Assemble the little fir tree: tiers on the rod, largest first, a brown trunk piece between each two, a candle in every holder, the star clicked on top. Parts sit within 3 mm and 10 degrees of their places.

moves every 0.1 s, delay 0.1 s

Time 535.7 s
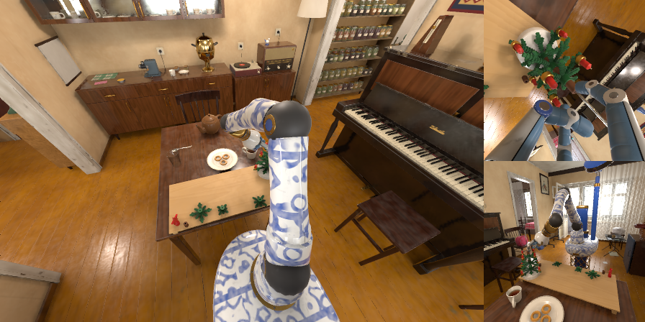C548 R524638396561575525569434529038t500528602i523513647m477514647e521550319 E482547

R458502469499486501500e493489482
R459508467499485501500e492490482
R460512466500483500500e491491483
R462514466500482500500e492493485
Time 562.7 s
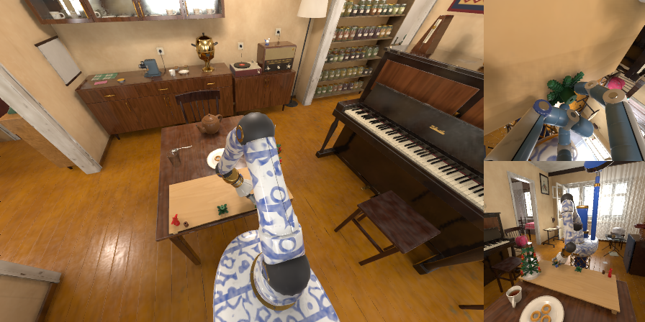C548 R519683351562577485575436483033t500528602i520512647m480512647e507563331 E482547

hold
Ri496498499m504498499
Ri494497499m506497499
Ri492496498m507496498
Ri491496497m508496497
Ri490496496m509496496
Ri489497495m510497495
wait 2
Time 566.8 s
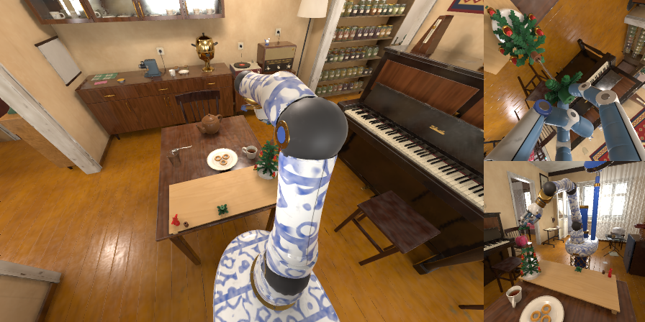C548 R535600399551576540561435546026t500528602i515507647m484507647e523538297 E482547

R500510500
R500515500
R500521500
R500531500
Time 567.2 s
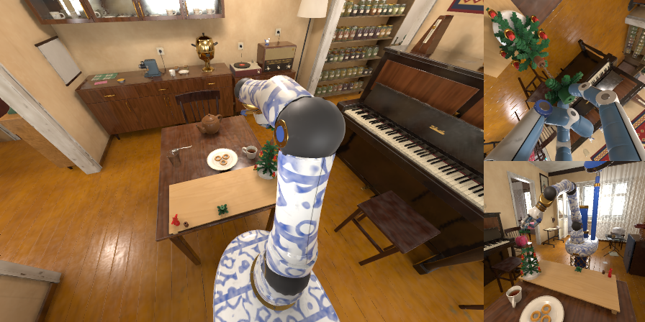C548 R535606399551576540561435546026t500528602i515507647m484507647e523539298 E482547

R500537500500500501500e503504511
R500534499
R500525499
R500516499
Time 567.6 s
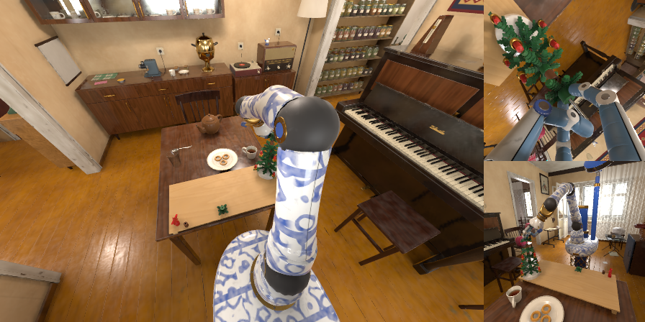C548 R535620399551576540561435546026t500528602i515507647m484507647e524540302 E482547

R500509500
R500504500
hold
hold
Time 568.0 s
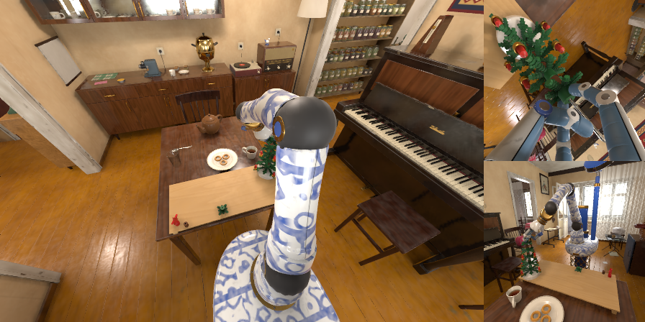C548 R535624399551576540561436546026t500528602i515507647m484507647e523541304 E482547

hold
Ri508504500m494504500
Ri509505499m490506500
Ri508505498m491505499
Ri506504500m495503500
Ri501501501m501501500
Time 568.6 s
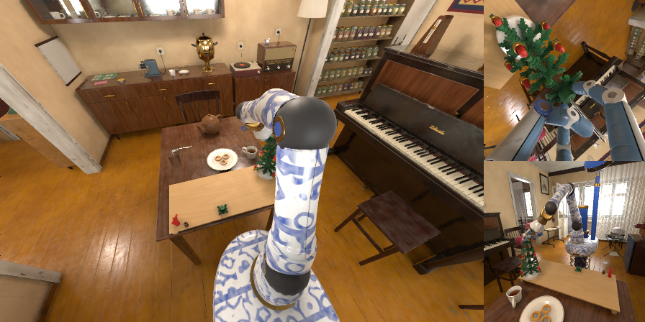C548 R535624399551576540561436546036t500528602i522511646m477511646e523541304 E482547

Ri498500501m503500501
hold
hold
Rm501500500
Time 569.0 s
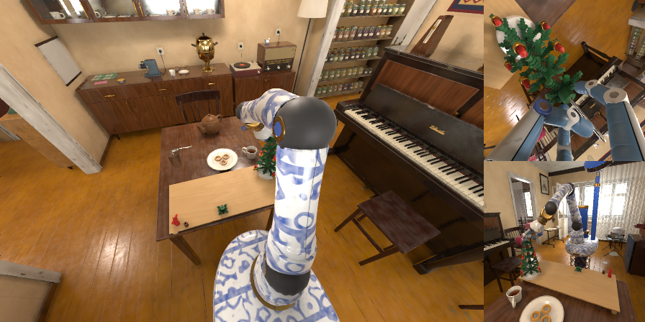C548 R535624399551576540561436546036t500528602i522512646m478512647e523541304 E482547

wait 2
R496498497
R492495493
R485490488500499500500
R478487482500498500500
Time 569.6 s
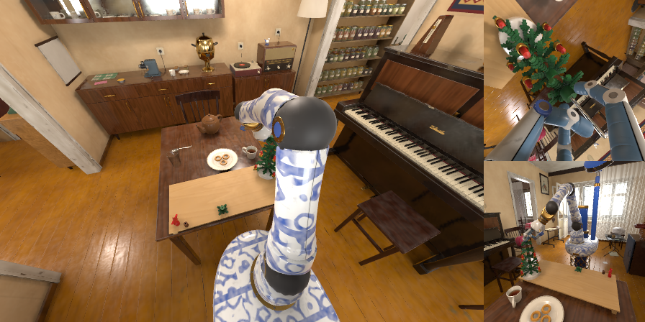C548 R533623398551576540561436546036t500528602i522512646m478512647e523540303 E482547

R470487475499494501500
R464490470498489501500
R462497466498486501500
R461503465498485502500
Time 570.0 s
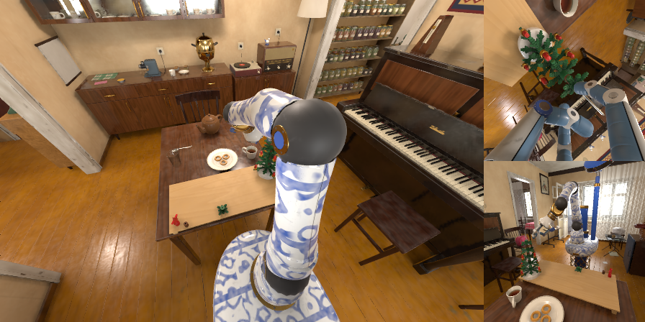C548 R521618388546577544557436552036t500528602i522512646m478512647e521537292 E482547

R461509466497484502500
R462513466496483502500
R464516468496482502500
R466517469496482502500
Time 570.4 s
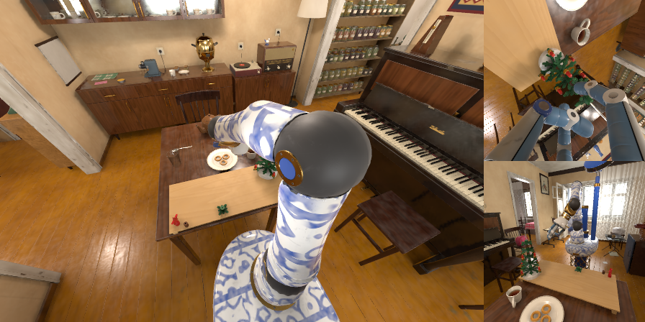C548 R504621374533579551544439566036t500528602i522512646m478512647e520534280 E482547

R467518470496482501500
R468519472496482501500
R469519473496481501500
R470519473496481501500
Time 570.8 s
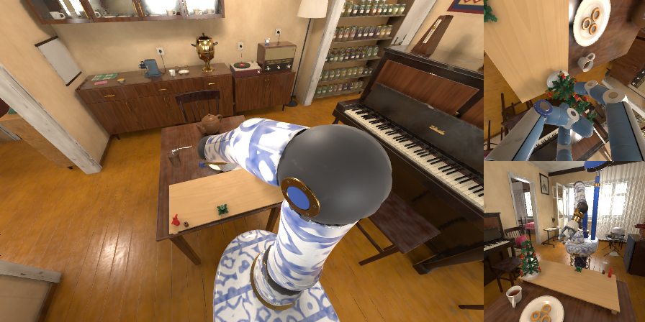C548 R489629361518582554525443578036t500528602i522512646m478512647e520534273 E482547

R470519473496482501500
R470519473496482501500
R470519474496481501500
R469518473496481500500
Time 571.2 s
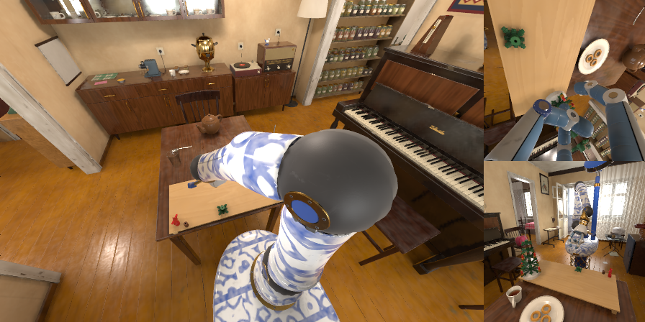C548 R476637350503585553503447585036t500528602i522512646m478512647e519533272 E482547

R468519473496482500500
R467520473496482500500
R466522472496482500500
R466523471497482499500
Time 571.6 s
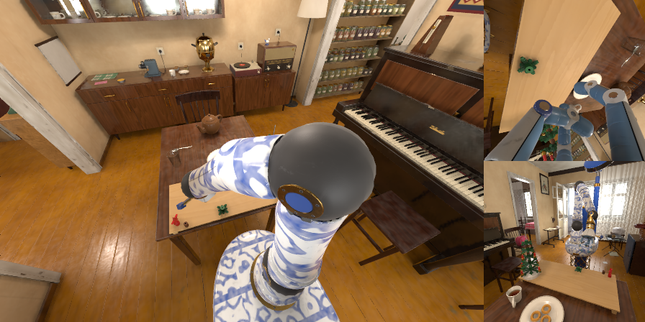C548 R461645338490587548480451585036t500528602i522512646m478512647e516534276 E482547

R465525471497482499500
R466527472497483499500
R468531475497485499500e474514534
R472533478497487500500e471518533
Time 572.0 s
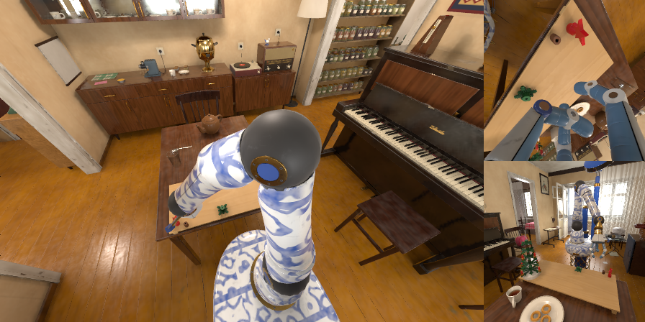C548 R446656326480590540457456579036t500528602i522512646m478512647e508537287 E482547

R482533486498491500500e472518527
R492531493499495500500e475517522
R497523498
R499514500500499501500
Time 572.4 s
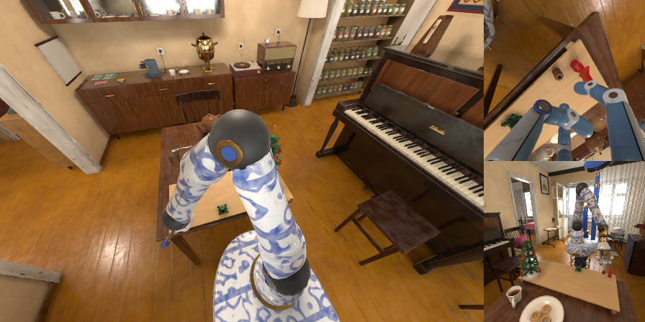C548 R438670319477591534446458573036t500528602i522512646m478512647e496544299 E482547

R500506500
R501502500
hold
hold
